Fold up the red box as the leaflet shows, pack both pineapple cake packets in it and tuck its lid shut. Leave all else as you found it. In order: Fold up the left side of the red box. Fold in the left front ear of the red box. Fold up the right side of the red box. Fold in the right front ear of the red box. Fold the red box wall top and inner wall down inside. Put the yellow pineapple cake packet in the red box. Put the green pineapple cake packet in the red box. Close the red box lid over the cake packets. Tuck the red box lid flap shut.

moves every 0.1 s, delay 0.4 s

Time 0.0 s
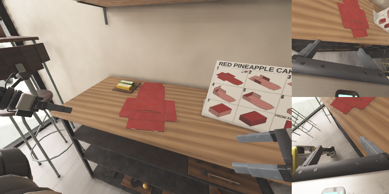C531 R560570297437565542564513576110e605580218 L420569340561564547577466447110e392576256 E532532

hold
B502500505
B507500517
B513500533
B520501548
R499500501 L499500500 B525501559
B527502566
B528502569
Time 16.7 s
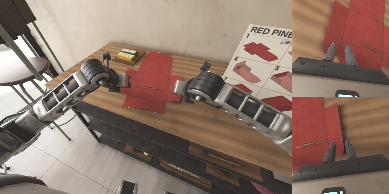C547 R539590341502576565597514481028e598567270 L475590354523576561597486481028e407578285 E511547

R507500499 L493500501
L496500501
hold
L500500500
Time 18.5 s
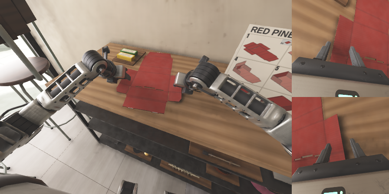C547 R542590353503576565597514479056e594566274 L471590368524576560597486479056e409575290 E511547

R492496502 L509497497
R491493501 L510494497
R490491500e498494505 L510493496
R490492497 L510493493
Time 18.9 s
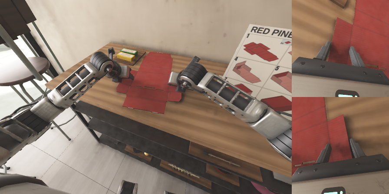C547 R538594360503576565597514479057e589566278 L475594374524576560597487479057e414576293 E511547

R490494493 L510495489
R492497488 L509498484
R493499484 L508501480499501498500
R494501482500498502500 L508502478
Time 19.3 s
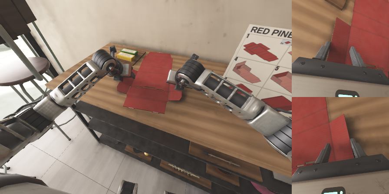C547 R537592361506576565597512477059e587565279 L476592374522576561597488480059e415575294 E511547

R494501481500497502500 L508502477
R494501480 L507503476498500497500
R494501480 L507503476
R494501482 L507502477
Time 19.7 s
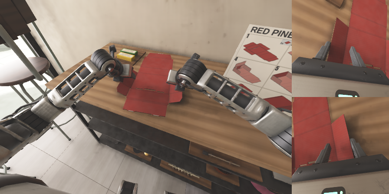C547 R536590356506576565597512478059e589565278 L477590369522576562597489480059e414576293 E511547

R493500483500498502500 L508501479499501498500
R492498486 L509499482
R491496491 L510498486
R492498495499498503500
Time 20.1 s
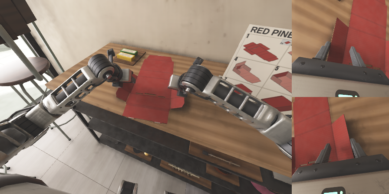C547 R537590348505576565597512479059e593566275 L477589361521576562598488482059e411577289 E511547

R494502498 L506503495
R497507498 L503508496
R500511498 L500512497
R502512497 L497513499
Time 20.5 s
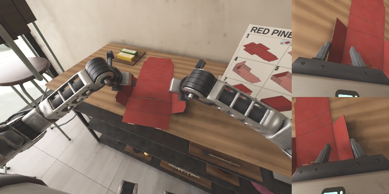C547 R536588343505576565597512479059e594567274 L478588355521575563598488482059e410578288 E511547

R504510497 L496511499
R507506497 L493507500
R510502497 L490503501
R511500497 L489500502
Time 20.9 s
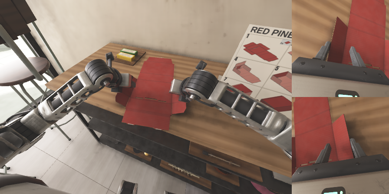C547 R537590343504576565597512480058e595567272 L477590354521575562598488482058e409578287 E511547

R508500498 L492499502
hold
R501500500
hold
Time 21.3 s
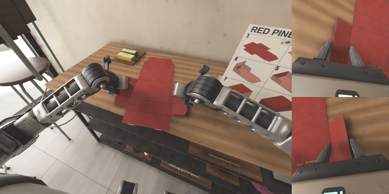C547 R540592341502576565597514481056e599568269 L474593354523576561597486481056e406578284 E511547

hold
R498496500500494499491
R495491501499488498481
R491486502498481498500
R486484503498476498491
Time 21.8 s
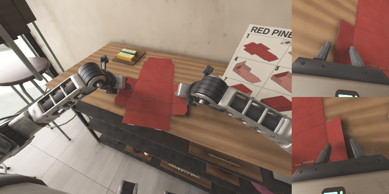C547 R542592341502576565597514481056e600567267 L472593355523576561597486481056e404577283 E511547

R481486504499474498500
R477490505500473498491
R476494506501473498500
R475497506502473499491 L500500500500500500497
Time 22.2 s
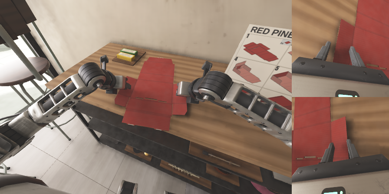C547 R540589341493577563599512497037e602564268 L472593355523576561597486481056e404577283 E511547

R475500506504473500500
R475502506505473500490 L499500500499500499492
R476505505506473501500 L498501500499501497500
R477508505507474501500 L498501501499502494494
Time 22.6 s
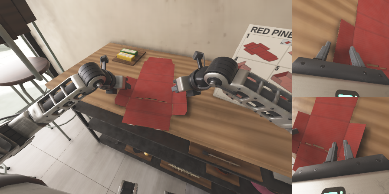C547 R532585343474578557595509531019e603560271 L472593355523576561597486481056e404577283 E511547

R480513504506479501500 L498501500498502492500
R484516503505484501500 L497501501498502492493
R490518502503491501500 L497502500498503492500
R495519501 L497501500498503491495
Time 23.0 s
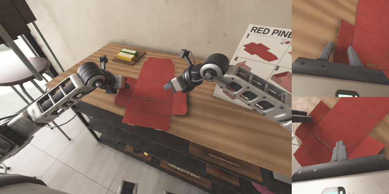C547 R520585346451575545571505570000e600559274 L472593355525576560597484481046e403577282 E511547

R498519500 L497500500498502491500
R500517500 L499500500498502492500
R501516500 L504500500498502494500
R501518499 L510501500499501497500
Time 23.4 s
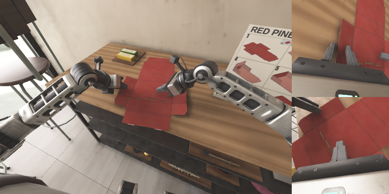C547 R513591347440571536552501585000e596562276 L471593355534574558594474478033e400576279 E511547

R502519498 L515498498
L517493497
L519488497
L519486497499501499500
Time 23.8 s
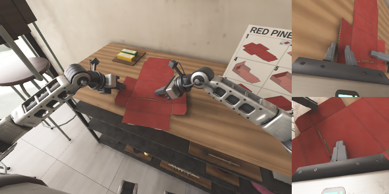C547 R512595348438569538552499586000e595565275 L470593355545571554589462476028e397576276 E511547

L518485496499502499500
L518486495500503498500
L520488492501505497500
L522492490501507496500
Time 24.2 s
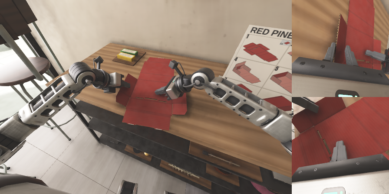C547 R512595348438568539552499586000e595565275 L476590354546570554589460476029e401578280 E511547

L525497490502508496500
L526502492502508495500
L524509493501508495500
L521514495501508496500
